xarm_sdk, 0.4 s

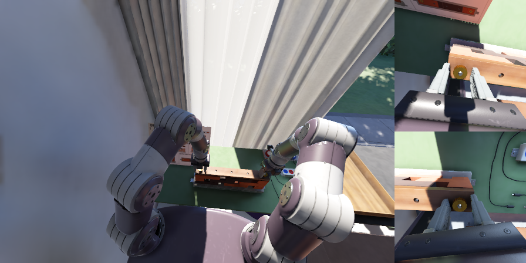R 393 -327 181, 0 0 -100, 25 -97 0, 44. L 383 34 182, 0 0 -100, 1 -100 0, 44. Base. Camera 21 7 898, 66 8 -74, 12 -99 0
right.set_servo_cartesian([392.9, -327.5, 180.7, -179.9, 0.0, 14.2])
right.set_gripper_position(394)
left.set_servo_cartesian([383.3, 33.5, 182.1, 179.8, -0.1, 0.6])
left.set_gripper_position(401)
base.move(0.0, 0.0, 0.0)

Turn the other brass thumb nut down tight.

right.set_servo_cartesian([389.5, -327.8, 211.4, -180.1, 0.0, 14.2])
left.set_servo_cartesian([381.2, 33.6, 213.2, 179.9, 0.0, 0.9])
base.move(0.1, -0.1, 0.0)
